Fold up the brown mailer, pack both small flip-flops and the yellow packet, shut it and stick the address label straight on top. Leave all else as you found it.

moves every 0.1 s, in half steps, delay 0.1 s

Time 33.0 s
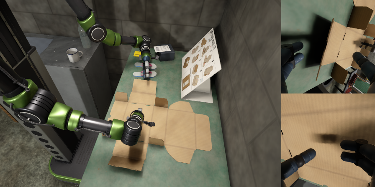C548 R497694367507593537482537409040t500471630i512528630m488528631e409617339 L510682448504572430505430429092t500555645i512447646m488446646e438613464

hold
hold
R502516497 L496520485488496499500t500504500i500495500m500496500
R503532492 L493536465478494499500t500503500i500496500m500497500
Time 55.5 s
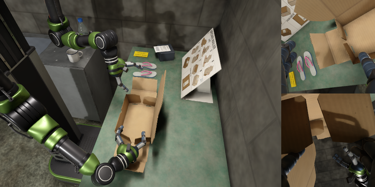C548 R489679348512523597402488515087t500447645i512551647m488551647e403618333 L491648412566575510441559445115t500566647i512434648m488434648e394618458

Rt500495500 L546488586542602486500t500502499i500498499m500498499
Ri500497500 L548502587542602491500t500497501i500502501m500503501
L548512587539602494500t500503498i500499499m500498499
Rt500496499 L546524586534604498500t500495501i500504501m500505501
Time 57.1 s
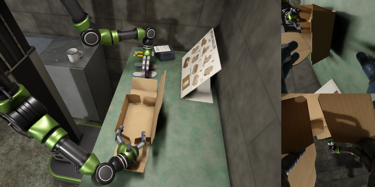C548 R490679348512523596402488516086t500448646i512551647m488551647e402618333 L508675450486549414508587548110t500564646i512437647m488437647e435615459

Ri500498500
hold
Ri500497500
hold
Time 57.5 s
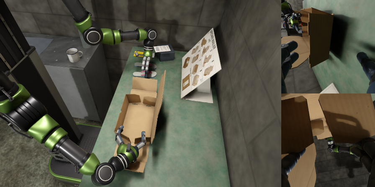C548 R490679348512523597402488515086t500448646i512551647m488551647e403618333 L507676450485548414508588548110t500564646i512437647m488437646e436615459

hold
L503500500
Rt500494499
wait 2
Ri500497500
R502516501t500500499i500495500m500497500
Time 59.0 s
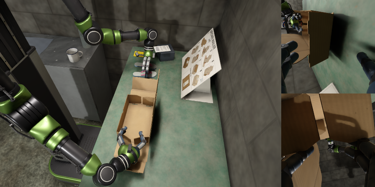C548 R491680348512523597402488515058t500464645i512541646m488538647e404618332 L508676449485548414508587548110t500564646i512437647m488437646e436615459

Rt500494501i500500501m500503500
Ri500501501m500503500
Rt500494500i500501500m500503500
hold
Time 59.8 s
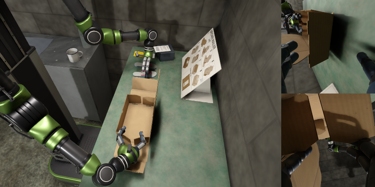C548 R490680348512523597402488516065t500461645i512543646m488542647e404618333 L508678448484546412508589545110t500564646i512437647m488437646e438614460

L496520442472502504500
L489506427471500506500
R498514503i500499500 L485500422474500505500
L484498424476500505500
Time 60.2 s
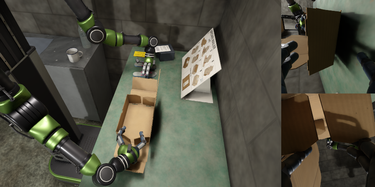C548 R490679348512523597402488516066t500461645i512545647m488543647e403618333 L507680437482530406506595530110t500564646i512437647m488437646e440613459

L485500429479500505500
L485500432482500504500
L487498433486498502500
L489484444489498502500
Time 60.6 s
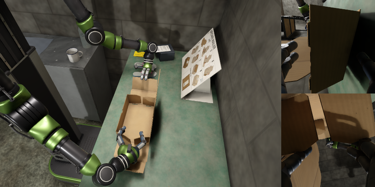C548 R490680348512523597402488516066t500461645i512545647m488543647e404618333 L505679425482520404504598519110t500564646i512437647m488437646e439614457

L492464460489500502500
Rt500495501 L494454471486500502500
L496454475483500503500i500503500m500503500
Rm500501500 L496466475482500504500t500494501i500505501m500506501
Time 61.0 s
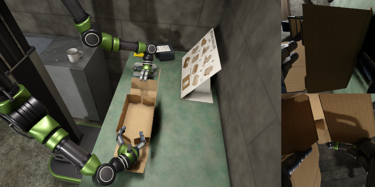C548 R490679348512523597402488516066t500461645i512545647m488543647e404618333 L504673419482512402503599512110t500565646i512437646m488437646e436615455

Rt500496500i500498500 L496478475482500504500
Rt500497500i500497500m500499500 L495490476482500504500t500493501i500504501m500504501
L495498479482500504500t500495500i500503500m500503500
L496506482482500504500t500495500i500504500m500503500
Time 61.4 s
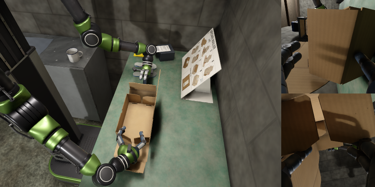C548 R490679348512523597402488516065t500461645i512545647m488542647e404618333 L503670415482502402500600502099t500559646i512442647m488443647e437615455

Ri500498500 L496510485482500504500t500494500i500504500m500504500
Rt500496500m500501500 L497512488486500502500t500493500i500506500m500506500
Rt500495500 L498514489489500502500t500492500i500506500m500507500
L499516492t500491500i500507500m500508500
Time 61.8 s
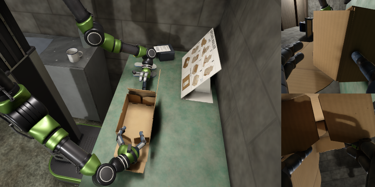C548 R490680348512523597402488516065t500461645i512545646m488542647e404618333 L503672414482493402499600493086t500552646i512449647m488449647e440614455

L499514492t500490500i500508500m500508500
Ri500499500 L498514489t500489499i500510499m500509499
L498512486t500488499i500511499m500510499
L497512483t500488498i500511498m500511498
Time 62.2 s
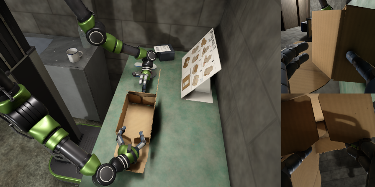C548 R490680348512523597402488516066t500461645i512545646m488543647e404618333 L502674412482492402498600492063t500539645i512460647m488460646e443613455

L496510482t500490499i500509499m500509498
L496510482t500493499i500506498m500507498
L496512485t500495498i500504498m500504498
L498512489t500496498i500503498m500503498
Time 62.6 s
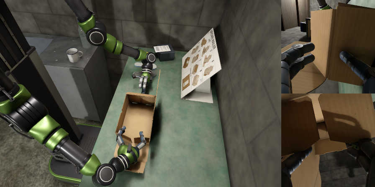C548 R490680348512523597402488516066t500461645i512545646m488543647e404618333 L502676410482492402499600492042t500528643i512469644m488469644e443613455

L499512492t500497498i500503498m500503498
L499514492t500498498i500503498m500503498
L498514493t500498498i500503498m500503498
L499510492511500498500t500499498i500503497m500502497
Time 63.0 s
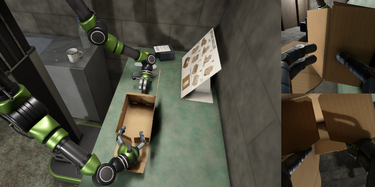C548 R490680348512523597402488516066t500461645i512545646m488543647e404618333 L502678409482492402499600492033t500523639i512473642m488473641e446612455

L498502489526500495500t500499498m500502497
L498498486539500491500t500499498i500502497m500502497
L496496485544500490500t500498497i500502497m500502497
L496496485546500492500t500488485i500515485m500515486
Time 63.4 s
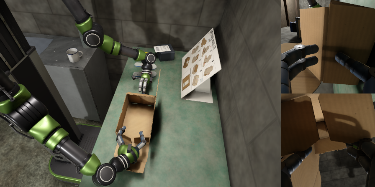C548 R490680348513523597402488516066t500461645i512545646m488543647e404618333 L502679407482510402502599510028t500521636i512476638m488476637e436615452

L496498485546500492500t500486483i500515486m500515487
L498500486546498492500t500498497i500505497m500505497
L498502486546498492500t500511504i500493503m500493503
L498504489546500492500t500513507m500490505
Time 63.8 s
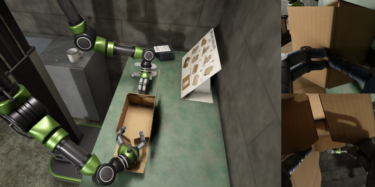C548 R490680348512523597402488516066t500461645i512545646m488543647e404618333 L501680405483537409506593537011t500514627i512486629m488486629e427617449

L498506489547500490500m500494502
L498508489547500490500t500503501i500496501m500496501
L497512488547500490500t500499500
L497516488546500492500i500498501m500498501
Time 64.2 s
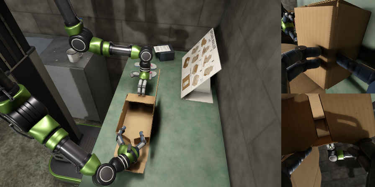C548 R490680348512523597402488515066t500461645i512545646m488543647e404618333 L501681404486561422511579560025t500522630i512480630m488479630e423618448

L498520489546500492500t500499499
L499530492540500492500m500500501
L500540493535500493500t500503500i500497501m500497501
L499536492532500494500t500505500i500496501m500496500
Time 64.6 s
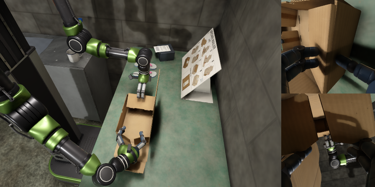C548 R490680348512523597402488515066t500461645i512545646m488543647e404618333 L501685403489578439514562577027t500522629i512477631m488477631e422618446

L499524492534500495500t500505500i500497500
L498510489535500493500t500508499i500494499m500494499
L498506489535500493500i500497499m500496499
L499510492535500493500t500504500
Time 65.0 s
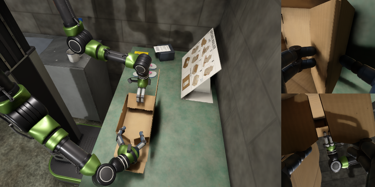C548 R490680348512523597402488516066t500461645i512545646m488543647e404618333 L501688402492589455516545588042t500530629i512471631m488471631e423618443

L499518494535500493500t500497499i500502499m500502499
L500528497535500493500t500494499i500504499m500504499
L500534497534500495500
L501538498528500496500t500497500i500503500m500503500
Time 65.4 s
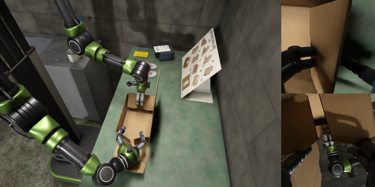C548 R490680348512523597402488516066t500461645i512545646m488543647e404618333 L500692402496596474517526595037t500527628i512473630m488473630e426617440

L500540500520500497500t500498500i500503500m500503500
L500534503512502497500t500498500i500503500m500503500
L501524508508500499500t500496499i500503500m500503500
L503514510506500499500t500496499i500504500m500504500
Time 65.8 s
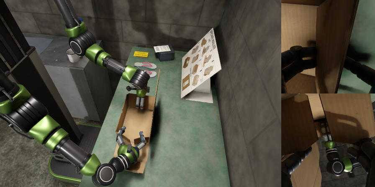C548 R490680348512523597402488516066t500461645i512545646m488543647e404618333 L501698402497599483518517597032t500525628i512475629m488475629e428616438

L502508511t500496499m500504499
L502504511492500501500t500496499i500505499m500505499
L502500511480500503500t500496499i500506499m500506499
L503496510471500506500i500507498m500507498
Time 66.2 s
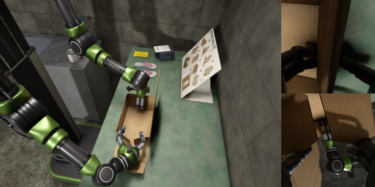C548 R490680347512523597402488516066t500461645i512545646m488543647e404618333 L501698403497598480518520596027t500520627i512476630m488476630e428617439

L501494508465500507500t500496500i500508498m500508498
L502492507471500506500i500509497m500509497
L502490507480500503500t500496499i500510496m500510496
Lt500495499i500511496m500510496
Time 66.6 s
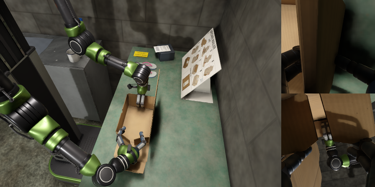C548 R490680347512523597402488516066t500461645i512545646m488543647e403618333 L501697403494594465517535592023t500518627i512478631m488478631e426617442

Lt500494498m500511495
L501498506497500500500i500511495m500511495
Lt500494498i500511495m500511495
Lt500494498i500511494m500511495
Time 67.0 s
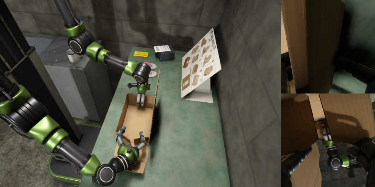C548 R490680347512523597402488516066t500461645i512545646m488543647e404618333 L501697404494593464517536592017t500516626i512481630m488481630e425617442

Lt500493498i500511494m500511495
Lt500493498i500511494m500511495
Lt500493498i500511494m500511494
Lt500492498i500512494m500512494
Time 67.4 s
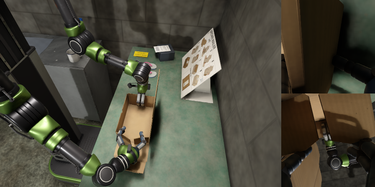C548 R490680347512523597402488516066t500461645i512545646m488543647e404618333 L501697404494593464517537592013t500514626i512484630m488484630e425618442

hold
Lt500491497i500512493m500512493
L500498500
Lt500490496i500513493m500513493
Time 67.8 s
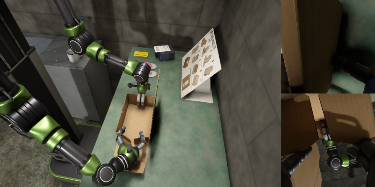C548 R490680348512523597402488516066t500461645i512545646m488543647e404618333 L501697404494593464517537592010t500513626i512486630m488486630e425618442

hold
Lt500490495i500513492m500513492
hold
hold
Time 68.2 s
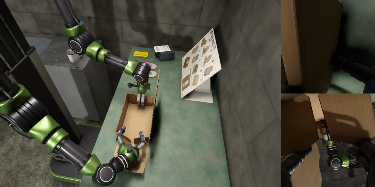C548 R490680348512523597402488516066t500461645i512545646m488543647e404618333 L501697404494593464517537592008t500512626i512488630m488488630e425618442

Lt500489494i500512491m500512491
hold
L500500497503500500500t500489496m500512492
L500502497514500498500t500493499i500509494m500509494
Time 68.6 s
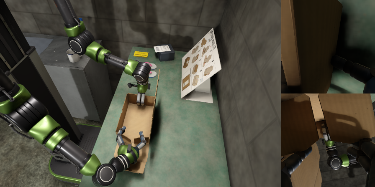C548 R490680348512523597402488516066t500461645i512545646m488543647e404618333 L501697404494593464517536592007t500512626i512488629m488488629e425618442

L499508494520500497500t500496500i500507495m500507495
L499514494515500496500t500498501i500505496m500505496
L498516496506500499500t500492497i500509494m500509494
L500516497494500501500t500484490i500514490m500514490
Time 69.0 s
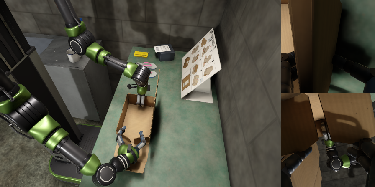C548 R490680348512523597402488516066t500461645i512545646m488543647e404618333 L501699404495596473517528595008t500513628i512489629m488489629e427617440

L500514497486500502500
L499512494480500503500t500484492i500513492m500513492
L499512492478500503500
L499514492479500505500t500486494i500513492
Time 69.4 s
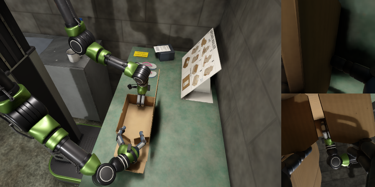C548 R490680348512523597402488515066t500460645i512545646m488543647e404618333 L501699405494593465517536592004t500511625i512490628m488490628e426617442

L499516492479500505500t500483489i500512493m500513493
L499518492482500504500
L498520489485500504500
hold
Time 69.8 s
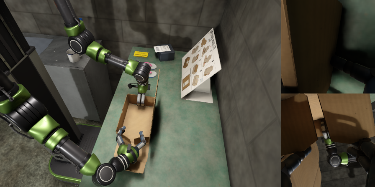C548 R490679348512523597402488515067t500459645i512544646m488543647e404618332 L501699404493591459516541590005t500512625i512490628m488490628e426617442

L498522489486502505500t500484492i500511494m500511494
L497522488
L498522486t500485493i500510495m500510495
L498522486488500503500t500486493
L497524488t500488496i500508497m500508497
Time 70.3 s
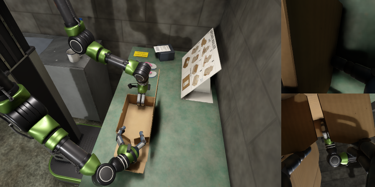C548 R490679348512523597402488515067t500459645i512544646m488543647e404618332 L501699404493591459516542589005t500512624i512490628m488490628e426617442

Lt500491498i500505498m500505498
Lt500495499i500503499m500503499
L497524488485502504500t500499500i500501500m500501500
L498524489484502505500t500501500i500499500m500499500
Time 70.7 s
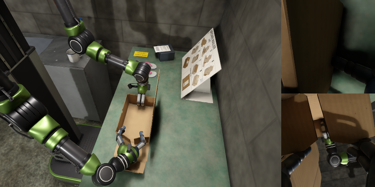C548 R490679348512523597402488515067t500459645i512544646m488543647e404618332 L501699404493590458516543589006t500514623i512490628m488490629e426617442

L497526490484500505500t500502501i500497500m500497500
L499526492485500504500
L498526493486500505500
L496520495t500499501i500500499m500500499
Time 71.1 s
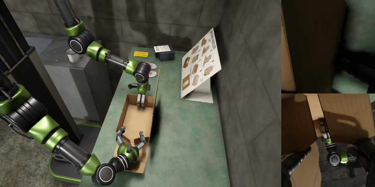C548 R490679348512523597402488515067t500459645i512544646m488543647e404618332 L501700403493588453516547587015t500518624i512485629m488486629e426617443

L497510498
L497496500498502503500t500504504i500494500m500494500
L499482502503500502500t500507506i500493501m500492501
L499472504514500501500t500513506i500488501m500488501
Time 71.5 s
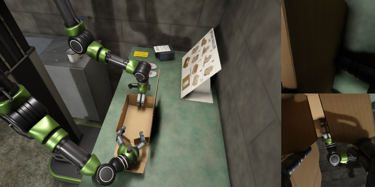C548 R490680348512523597402488515067t500460645i512545646m488543647e404618333 L501699403492588453516548586024t500521627i512480629m488480630e425618443

L501472506528500496500t500513504i500490501m500489500
L500480503538500493500t500510501i500488500m500488500
L500488500540500492500t500502499i500491500m500491500
L501492498540500492500t500501500i500490501m500495501
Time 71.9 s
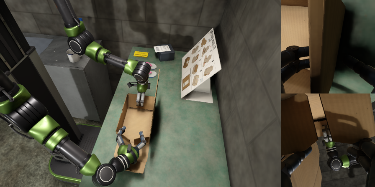C548 R490680348512523597402488516067t500460645i512545646m488543647e404618333 L501695404495595470517530594050t500534630i512466630m488466630e426617441

L500494497540500492500m500500501
L500496497535500493500i500500502m500502502
L500498497524500495500i500505501
L500500500m500502501
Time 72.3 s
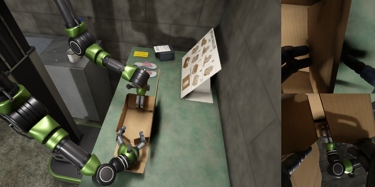C548 R490680348512523597402488516067t500460645i512545646m488543647e404618333 L501694404499599490518510598052t500534631i512463632m488466632e428617437

Li500504500m500502501
hold
Lm500502500
hold
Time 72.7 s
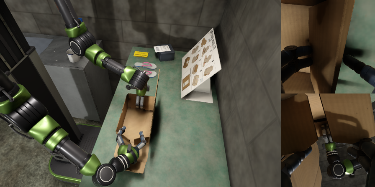C548 R490680348512523597402488516067t500460645i512545646m488543647e404618333 L501694404499600492518508598050t500534631i512466632m488467633e428616437

hold
hold
L500502503
hold
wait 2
